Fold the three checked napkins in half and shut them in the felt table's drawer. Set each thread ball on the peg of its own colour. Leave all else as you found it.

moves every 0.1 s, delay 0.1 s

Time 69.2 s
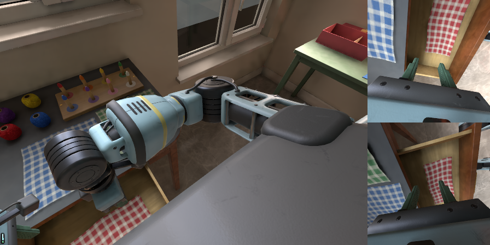C553 R456615276500600500557500418050e519571320 L415615247500600500556500417050e372542186 E465553

R499500499
hold
hold
L500500500
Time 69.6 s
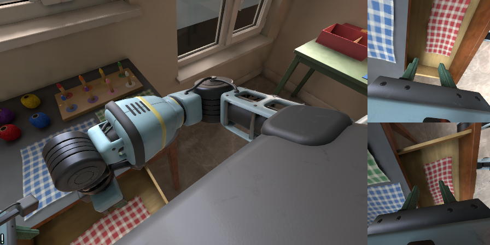C553 R456615275500600500557500418050e518571320 L415615247500600500556500417050e372542186 E465553

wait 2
E505500
E526501
E558501
E591502
E613503
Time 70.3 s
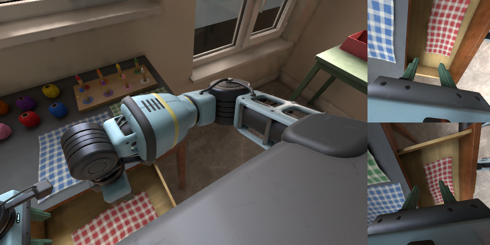C554 R460615279500600500549500413050e527571318 L417615255500600500548500412050e368542199 E476554

E619503
E606503
E577502
hold
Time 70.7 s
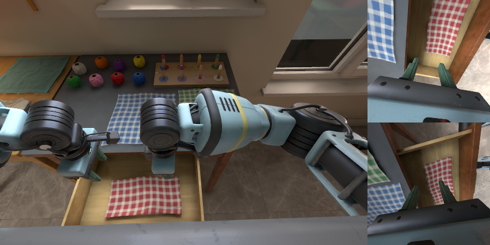C554 R489617295500600500503500400050e565573299 L439617294500600500502500400050e370544266 E503554

hold
hold
hold
hold
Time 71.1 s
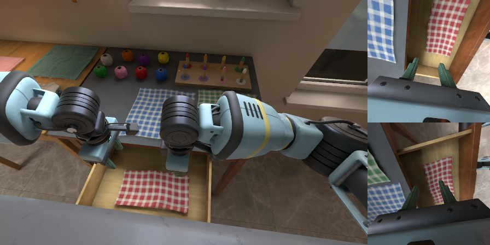C555 R499615295500600500489500401050e576571288 L450615301500600500488500401050e377542283 E507554

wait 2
R500500502 L500500502
R500500505 L501500506
R501499511 L502499511
R502499516 L502499515
R502499521 L502499521
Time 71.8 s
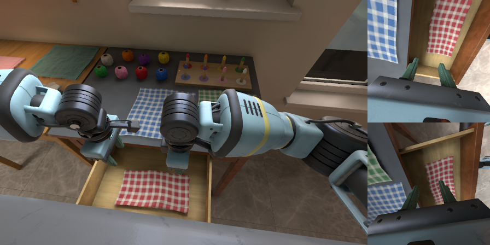C555 R500614299500600500489500401050e576570288 L451615305500600500488500401050e379542285 E507554

R502499525 L503499526
R503499527 L504499528
R503499528 L504499528
R503499527500501500500 L504498528e510497509
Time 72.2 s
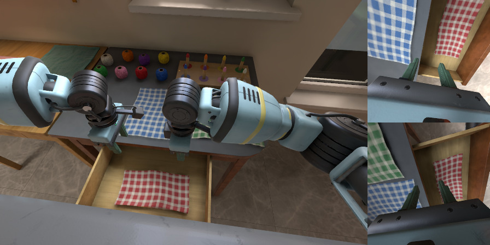C555 R501614310500600500489500401050e575567289 L452614316499600500488500401050e383542289 E507554

R502498527 L503498527500501499500e511496509
R502498527 L503499528
R503499527 L504499528
R503499527 L504499527
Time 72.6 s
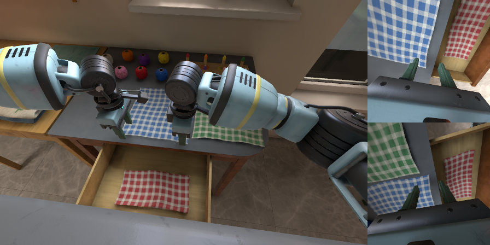C555 R502613322500600500488500401050e572565291 L453614328500600499487499401050e388541293 E507554

R503499528 L503499527
R503499528 L503498528
R502499527 L503499528
R502501526501501500500 L504501527
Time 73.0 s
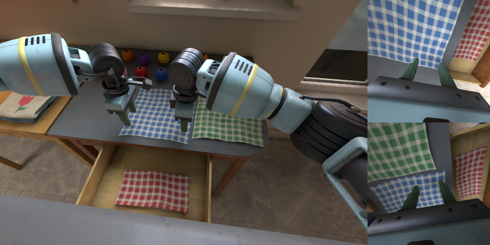C555 R503613334500600499488500401050e567562292 L454613341500600499487499401050e395542297 E507554

R502504525 L504504525
R503510523 L503509523
R502515520 L502514521
R501516516 L501515516
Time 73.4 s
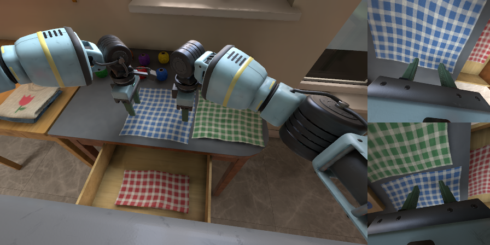C555 R504616345500600500487500401050e560561292 L456616351500600499487499401050e402545301 E507554

R500513512 L501513512
R500509508 L500509508e507501503
R501505504 L500506505
R500502502
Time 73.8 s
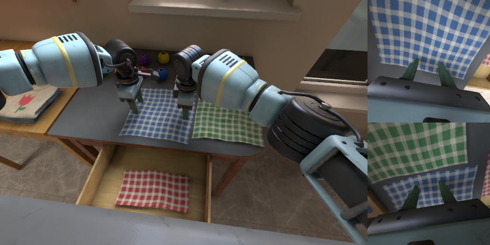C555 R504621349500600500487500401050e556561292 L456621356500600499487499401050e405546302 E507554

hold
R500500500
hold
R500501500 L500501500
R500504500 L500504500
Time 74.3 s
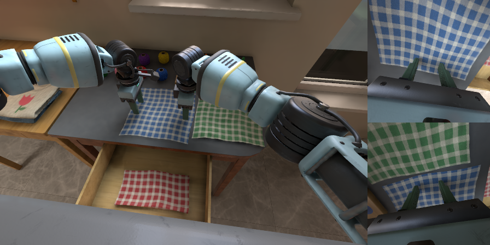C555 R504621350500600500487500401050e555561292 L456621356500600500487500401050e405546302 E507554

R500508500 L500508500
R500508500 L501507500
R500505500 L501505500
R500503500 L500503500
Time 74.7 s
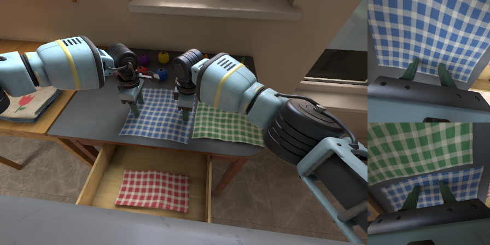C555 R504624350500600500487500401050e555563291 L456624356500600500487500401050e406548303 E507554

R500503500 L499503500
R500504500 L500503500
R500504500500500500496 L500504500500500500496
hold
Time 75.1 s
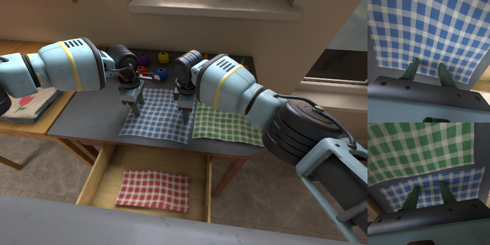C555 R504624350500600500487500401050e554563291 L456625357500600500487500401050e406548303 E507554

L499504499499500500497
hold
R500503500
hold
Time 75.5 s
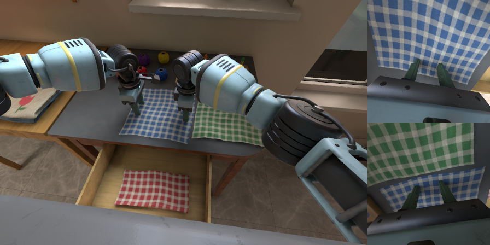C555 R504624350500600500487500401046e554563291 L456625357500600501487501401044e406548303 E507554

R500503500500500500495 L499504499499500500497
hold
R500504501500500500495 L499503499499500500494
hold
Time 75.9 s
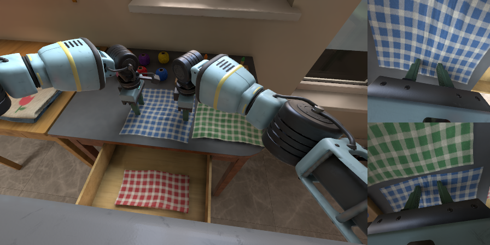C555 R504624350500600500487500401037e554563291 L456625357500600501487501401037e406548303 E507554

R500503501500500500494 L499504499499500500495
hold
R500503500500500501495 L499504499499500500495
hold
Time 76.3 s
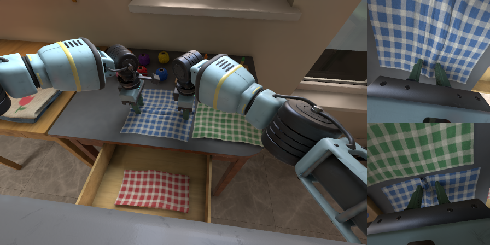C555 R504624350500600500487500401027e554563291 L456625357500600500487501401028e406548303 E507554

R500504500500501500495 L499504499499500500495
hold
R500504500500500500495 L499504499499500501495
hold
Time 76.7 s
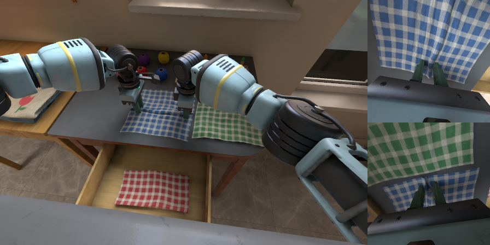C555 R504624350500600500487500401019e554563291 L456625357501600500487500401019e406548303 E507554

R501503501500500500494 L499504499500500500494
hold
R500504501500500500496 L499504499499500500496
hold
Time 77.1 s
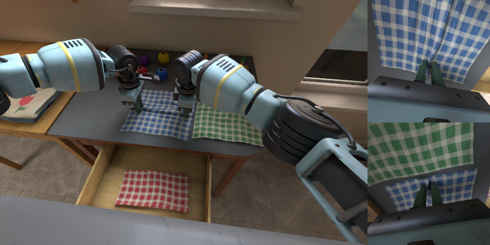C555 R504624350500600500487500401010e554563291 L456625357500600501487501401010e406548303 E507554

R501503500500500500497 L499504500499500500497
hold
R501504501500500500495
L499503500
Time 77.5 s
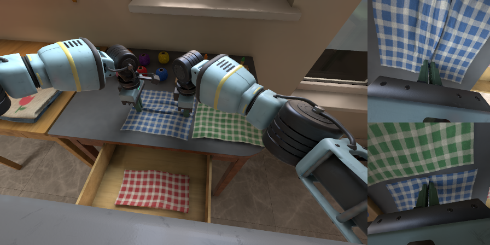C555 R504624350500600500487500401002e554563291 L456625357501600500486500401005e406548303 E507554

hold
L499504501
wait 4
L499503501
hold
hold
L499504501
hold
R501503500
hold
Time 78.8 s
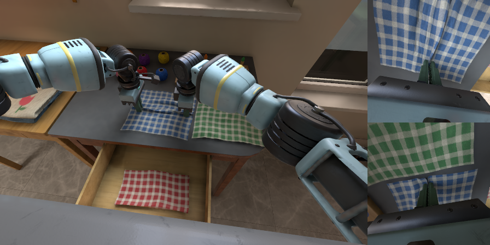C555 R504624350500600500487500401002e555563291 L456625357501600500486500401005e406548303 E507554

R501504501 L499503501
hold
hold
hold
L500504501
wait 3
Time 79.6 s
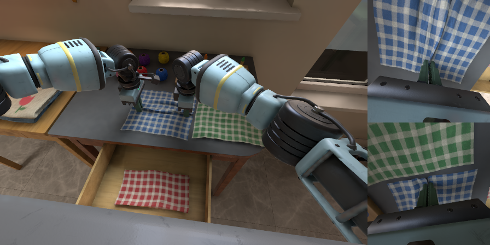C555 R504624350500600500487500401002e554563291 L456625357500600500487500401005e406548303 E507554

L499503501
hold
hold
hold
L500504501
hold
hold
hold
L499503501
hold
hold
hold
L500504501
hold
hold
hold
L499503501
hold
hold
hold
L500504501
R501503501
hold
R501504501
L499503501
hold
hold
hold
L500504501
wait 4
R501502501 L499502501
R501501501 L499501501
R501498500 L499497501
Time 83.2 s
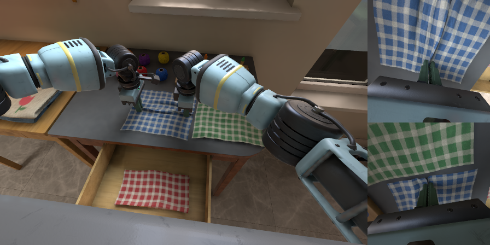C555 R504624350500600500487500401002e555563291 L456625357500600500486500401004e406548303 E507554

R501494500 L500493500500500500495
R500489500 L501489500
R500486500 L500487500
R500486500 L500486500
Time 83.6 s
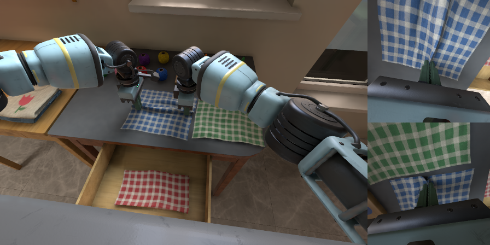C555 R504620350500600500487500401002e556561292 L456620356500600500486500401002e405546302 E507554

R500486500 L500486500
R500486500 L500486500
R500486500 L499486500
R500486500 L499486500
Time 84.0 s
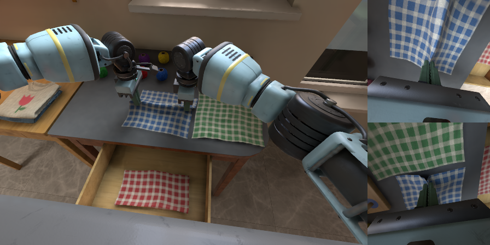C555 R504614350500600500487500401002e557559292 L456614356500600500487500401002e404543302 E507554

R500486500 L500485500
R500486500 L500486500
R500486500 L500486500
R500486500 L500486500
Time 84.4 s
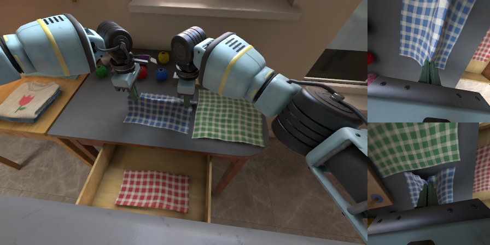C555 R504607350500600500487500401002e557556293 L456607356501600500487500401002e403540302 E507554

R500486500 L500486500
R500486500 L500486500
R500486500 L500486500
R500486500 L500486500
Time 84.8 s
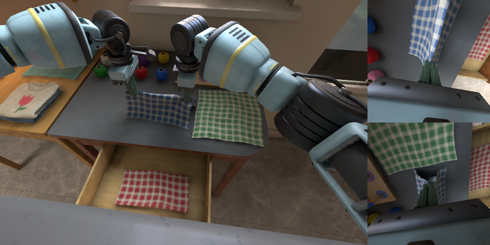C555 R504601350500600500487500401002e558553294 L456601357500600500487500401002e403537302 E507554

R500486500 L500486500
R500486500 L500486500
R500487500e500490501 L500486500
R500489500 L500488500
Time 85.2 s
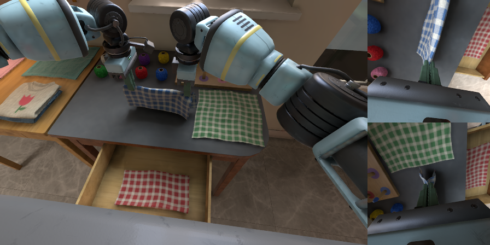C555 R504595350500600500487500401002e558549294 L456595356501600500487500401002e402535301 E507554

R500491500 L500491500
R500495500 L500495500
R500496500 L500497500
hold
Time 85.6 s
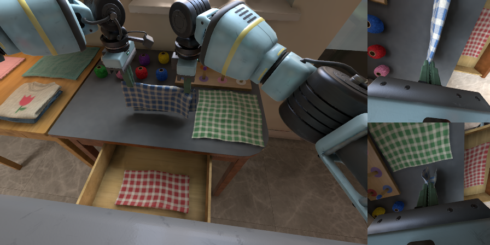C555 R504592350500600500487500401002e558548294 L456592357500600500487500401002e403534301 E507554

L500499500
hold
hold
hold
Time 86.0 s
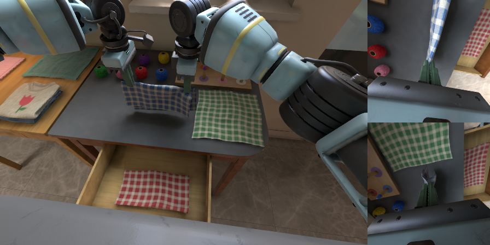C555 R504592350500600500487500401002e558548294 L456592357501600500487500401002e403534301 E507554

hold
hold
hold
hold
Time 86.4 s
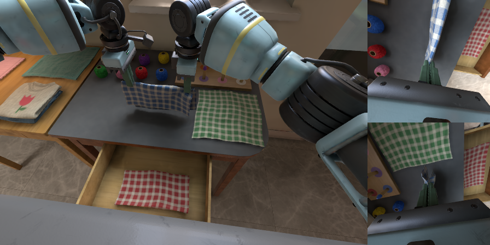C555 R504592350500600500487500401002e558548294 L456592357501600500487500401002e403534301 E507554

hold
hold
hold
hold
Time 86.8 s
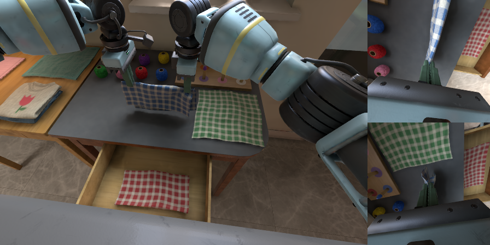C555 R504592350500600500487500401002e558548294 L456592357501600500487500401002e403534301 E507554

hold
hold
hold
hold
hold
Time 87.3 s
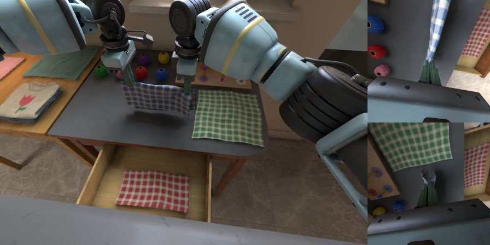C555 R504592350500600500487500401002e558548294 L456592357501600500487500401002e403534301 E507554

hold
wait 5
R499500501 L499501500
R498501501 L498501500
R496502502 L496502501
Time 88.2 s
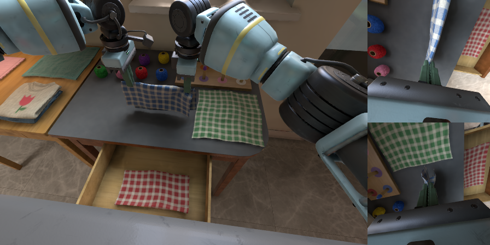C555 R504592350500600500487500401002e557548294 L456592357501600500487500401002e402534301 E507554

R495504502 L494504502500499501500
R493505503 L492505502
R492506503500499500500 L491506501501499500500
R492506502 L491506500
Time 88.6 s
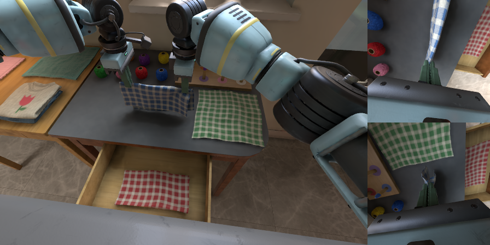C555 R502594351500600500487500401002e553548294 L453594357500600500488500401002e401535300 E507554

R493506500 L493506498
R494506497 L495506495
R497506494 L496506493
R498506491 L498506491
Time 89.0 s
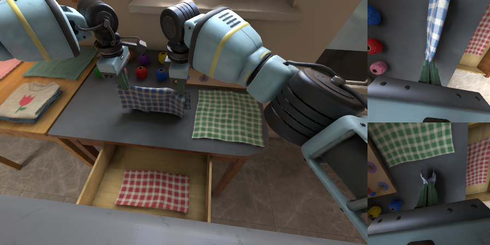C555 R499597350500600500488500401002e551549294 L450597356500600501488501401002e398536299 E507554

R499506490 L499506490e493498496
R499506490 L498506490
R499506490 L499506490499499500500
R498506490 L499507490
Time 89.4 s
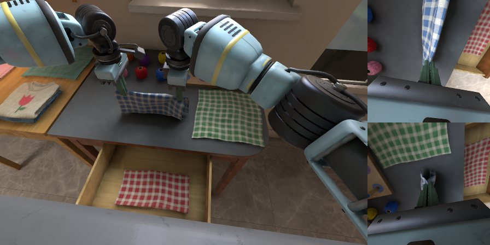C555 R498599346500600500488500401002e555553294 L449599351500600501488501401002e395535297 E507554

R498507490 L498507490
R499507490 L499507490
R499507490 L499507491
R499508491e505503500 L499508492
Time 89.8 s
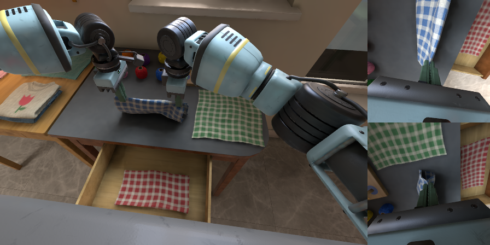C555 R498602341500600500488500401002e558556293 L449602347500600500489500401002e392537296 E507554

R499509492 L499509492
R499508492 L499509492
R499509491 L499509491
R499509491 L498508491
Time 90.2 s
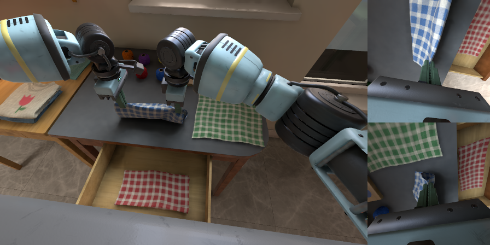C555 R497606338500600500488500401002e560558293 L448606343500600500489500401002e390538294 E507554

R499509492 L498508492
R499508492 L499509492
R499508492 L500509492
R499508492 L499509492
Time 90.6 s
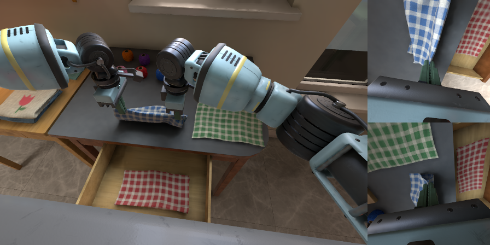C555 R497610334500600500488500401002e562561292 L448610340500600500489500401002e388540293 E507554

R499509492 L498509492
R499509491 L499508492
R499509491 L499508492
R499508492 L499508491
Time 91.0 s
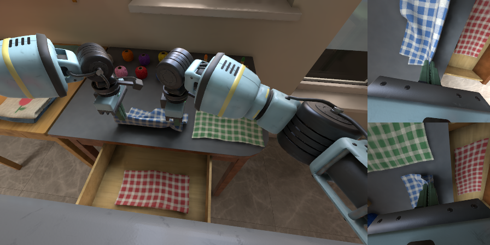C555 R496614330500600500488500401002e563565291 L447614336500600500489500401002e387542292 E507554

R499508492 L499508491
R499508491 L499509491
R499508491 L498509491
R499508491 L499508491
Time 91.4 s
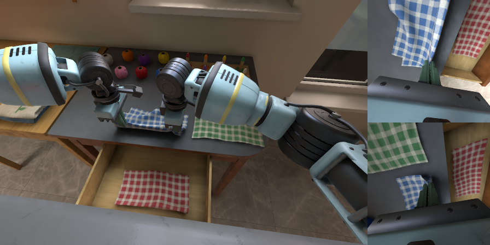C555 R496617326500600500488500401002e564567290 L447618332500600500489500401002e385543290 E507554

R499508491499500500500 L499507492
R499507492 L499506493
R499505494 L499505494
R500503496 L499504496
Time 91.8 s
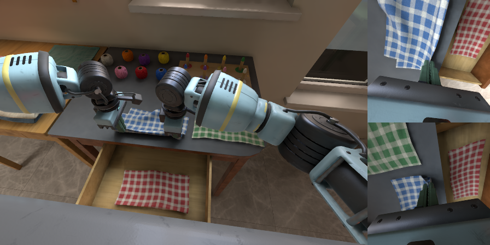C555 R495621323500600500488500401002e565570289 L447620329500600500489500401002e384545289 E507554

R500502498
L500501499
hold
hold
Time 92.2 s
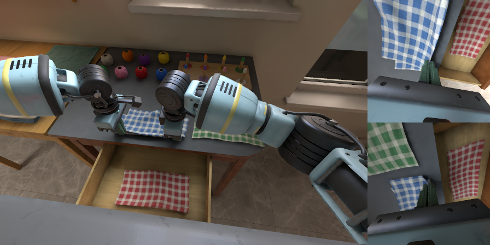C555 R495621322500600500488500401002e565570289 L446621328500600500489500401002e384545289 E507554

hold
L500501499
L500502498
L500503497
L499503497
L499503498
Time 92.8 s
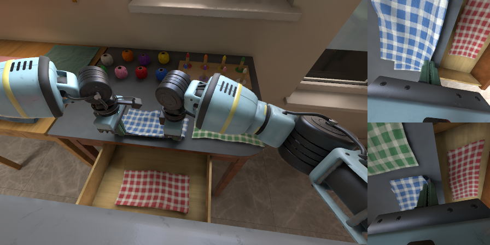C555 R495621322500600500488500401002e565570289 L446622327500600500489500401002e383545289 E507554

L499504498
L500504498500500501500
L500503499500500501510
L500503502500500500508
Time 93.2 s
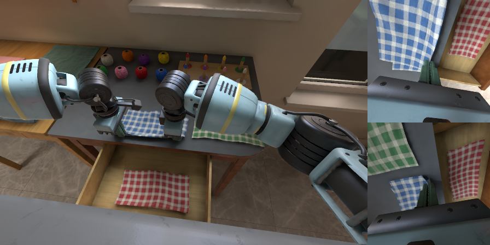C555 R495621322500600500488500401002e565570289 L446623326500600500489500401003e383546289 E507554

L500502504500500500507
L500500504
L501499503500500500511
L501500504
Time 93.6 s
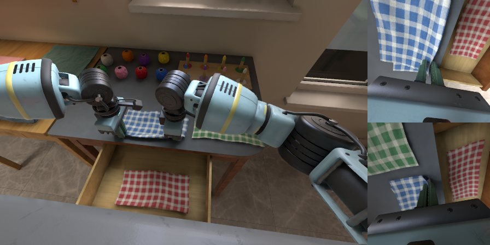C555 R495621322500600500488500401002e565570289 L446623327499600500489500401012e384546289 E507554

L500500504500500500517
L500500504e502496502
L501500504500500500506
L501500504
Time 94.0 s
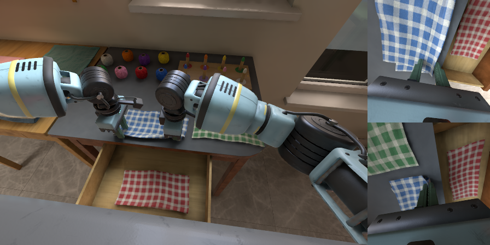C555 R495621322500600500488500401002e565570289 L446623329499600500489500401035e385545290 E507554

L500500503
L500500502
hold
hold
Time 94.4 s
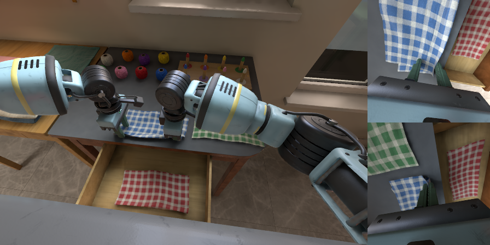C555 R495621322500600500488500401002e565570289 L447623330499600500489500401036e386545291 E507554

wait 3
L500501500
hold
L500502500
L500502500500500500496
L500502499
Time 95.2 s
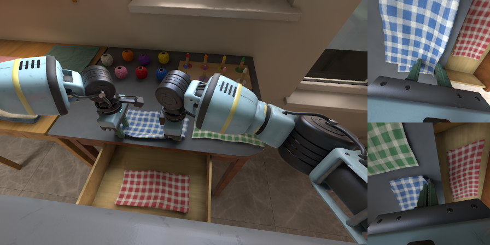C555 R495621322500600500488500401002e565570289 L447624330499600500489500401036e386545291 E507554

L500501498500500500492
L499501497
L499501497500500500490
L500501498
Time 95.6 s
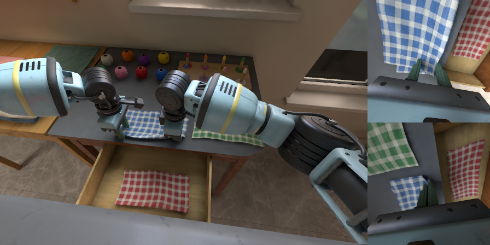C555 R495621322500600500488500401002e565570289 L446625329499600500489500401029e385546290 E507554

L500502498500500500494
L500502497
L499502497500500500496
L499501497
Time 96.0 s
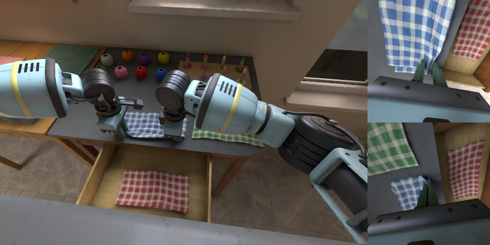C555 R495621322500600500488500401002e565570289 L447625329500600501489501401017e385546290 E507554

L499502497499500500495
hold
L499502498500500500497
L499502497
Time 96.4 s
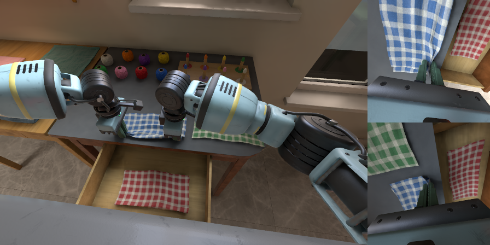C555 R495621322500600500488500401002e565570289 L446625328500600500489500401009e384546290 E507554

L499502497500500500497
L499502497499500500500
L499502498
hold
